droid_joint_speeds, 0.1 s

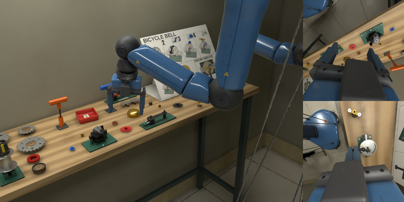R joints -14 14 86 15 -99 -85, 498 -53 75, -5 25 -97, 98 20 1, 5. L joints 39 0 115 3 -107 115, 374 438 132, 14 4 -99, 45 89 11, 94. Torso joints 801. Base. Camera -516 733 603, 83 -36 -43, -42 -91 -4

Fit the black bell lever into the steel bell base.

[0.00, 0.00, 0.00, 0.00, 0.00, 0.00, 1.00, 0.00, 0.00, 0.00, 0.00, 0.00, 0.00, 0.00, 0.000, 0.000, 0.000, 0.00]
